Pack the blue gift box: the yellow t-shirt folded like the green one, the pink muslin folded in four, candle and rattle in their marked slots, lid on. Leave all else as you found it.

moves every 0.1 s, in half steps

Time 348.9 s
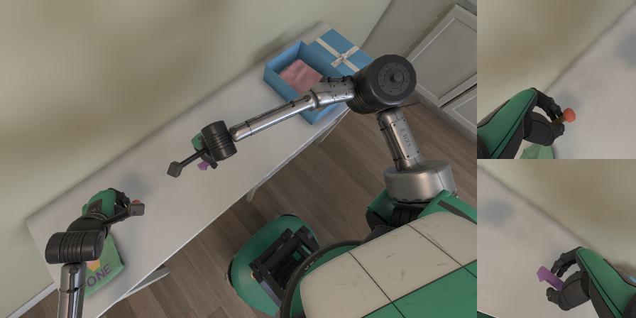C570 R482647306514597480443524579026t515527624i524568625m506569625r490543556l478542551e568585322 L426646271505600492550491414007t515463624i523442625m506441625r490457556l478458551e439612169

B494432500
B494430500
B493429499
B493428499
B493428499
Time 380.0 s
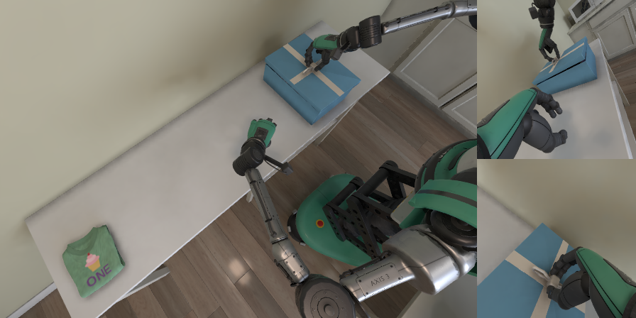C570 R569653399499600500435499576019t516530624i523564625m506564625r490543556l478541551e670593392 L524664332511595529464531412030t515476624i524431626m506431625r490460566l479461560e539617223

R500498500500496500500
hold
R500498498500498500500
R500498498500498500500
hold
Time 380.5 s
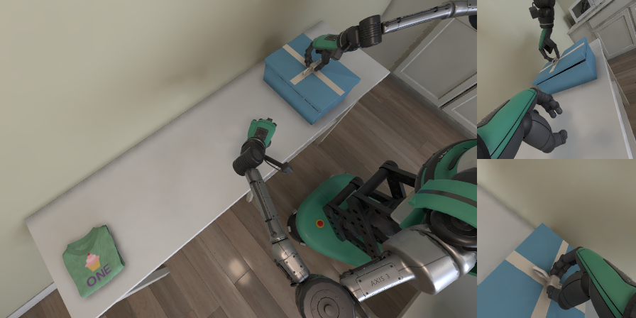C570 R569653399499600500434499575019t516530624i523564625m506564625r490543556l478541551e670593392 L524664332511595529464531412030t515476624i524431626m506431625r490460566l479461560e539617223

Rt501521493
hold
hold
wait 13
R502500500
hold
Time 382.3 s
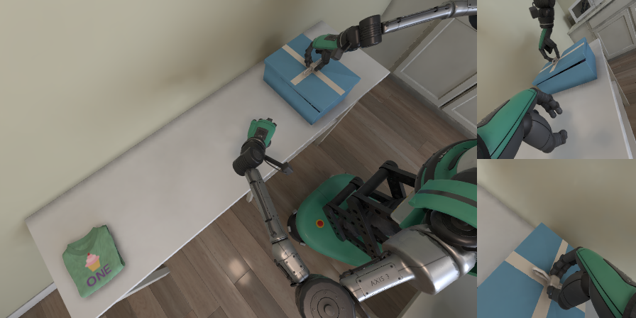C570 R569653399499600500433499575019t515530624i523564625m506564625r490543556l478541551e670593392 L524664332511595529464531412030t515476624i524431626m506431625r490460566l479461560e539617223

hold
R500500500500502500500
R500502500
R500504500
hold
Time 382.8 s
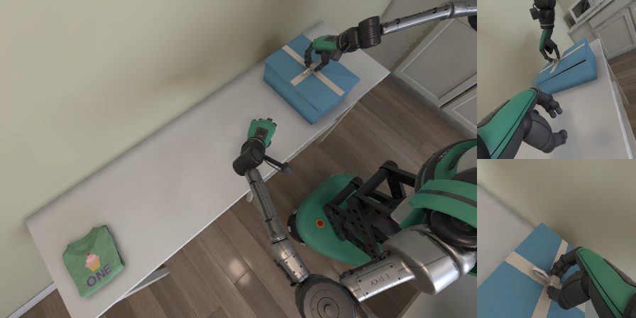C570 R569654399499600500434499575019t515530624i523564625m506564625r490543556l478541551e670593392 L524664332511595529464531412030t515476624i524431626m506431625r490460566l479461560e539617223

R500502500500502500500
hold
hold
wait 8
R502500500
R502502500
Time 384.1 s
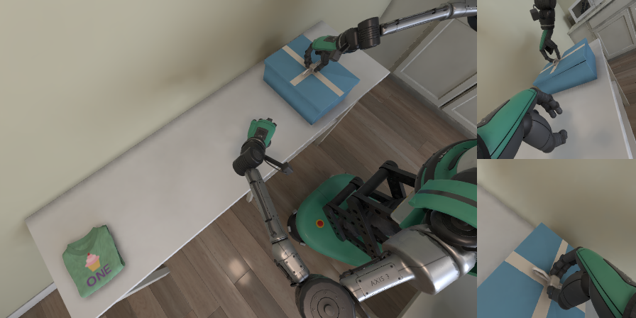C570 R569655399500600500435499576019t515530624i523564625m506564625r490543556l478541551e670593392 L524664332511595529464531412030t515476624i524431626m506431625r490460566l479461560e539617223

R500504500
R500504500
R500504500
R502504500
R500504500
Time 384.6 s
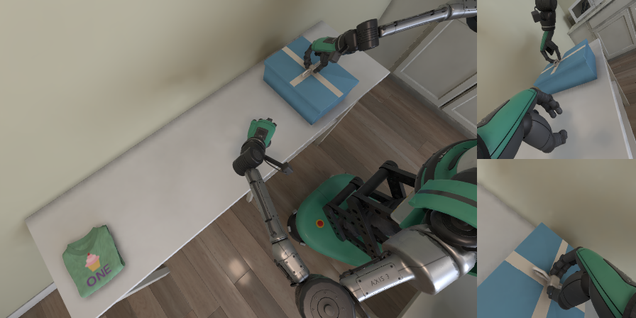C570 R569656399499600500435499576019t515530624i523564625m506564625r490543556l478541551e670594392 L524664332511595529464531412030t515476624i524431626m506431625r490460566l479461560e539617223

R500504500
R500504500
R502504500
R502504500
R500504500
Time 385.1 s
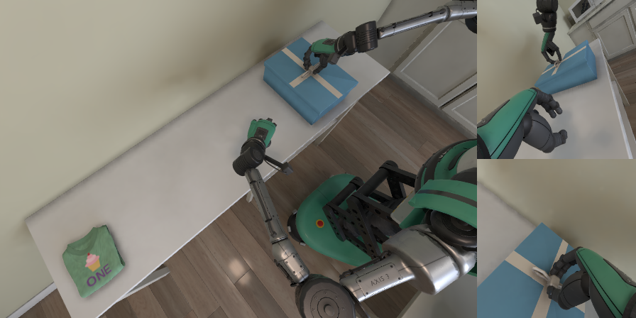C570 R569658399499600500435500576019t515530624i523564625m506564625r490543556l478541551e670595392 L524664332511595529464531412030t515476624i524431626m506431625r490460566l479461560e539617223

R500504500
R500504500
R501504498e498496499
R500506500e498496499
R500504500
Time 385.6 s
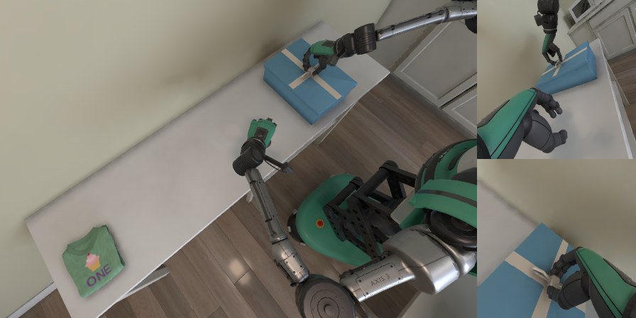C570 R569659399499600500435499576019t515530624i523564625m506564625r490543556l478541551e669595392 L524664332511595529464531412030t515476624i524431626m506431625r490460566l479461560e539617223

R500506500
R502506500
hold
R502506500
R500498500
hold
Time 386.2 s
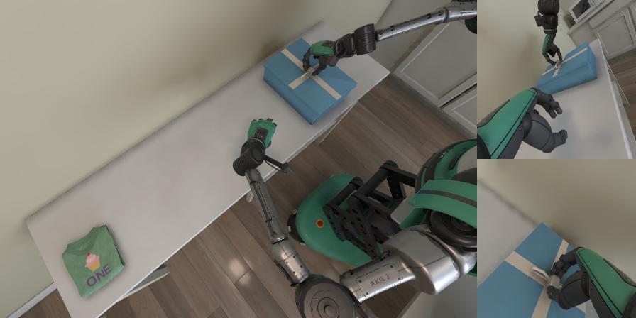C570 R569659399499600500435499576019t515530624i523564625m506564625r490543556l478541551e669595392 L524664332511595529464531412030t515476624i524431626m506431625r490460566l479461560e539617223

hold
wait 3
R502502500
R502508500
R502512500
R500516500
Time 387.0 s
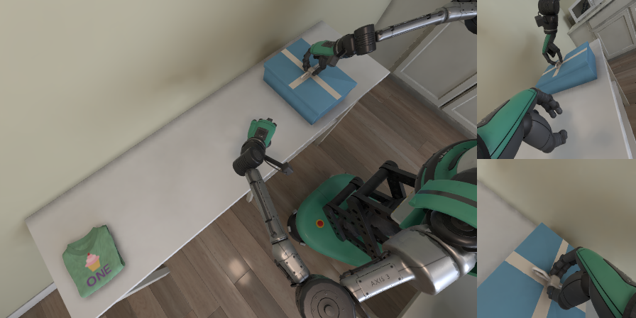C570 R569659399499600501435499576019t515530624i523564625m506564625r490543556l478541551e669595392 L524664332511595529464531412030t515476624i524431626m506431625r490460566l479461560e539617223

hold
hold
R502516500
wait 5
R502518500
hold
R502516500
hold
hold
R500506500
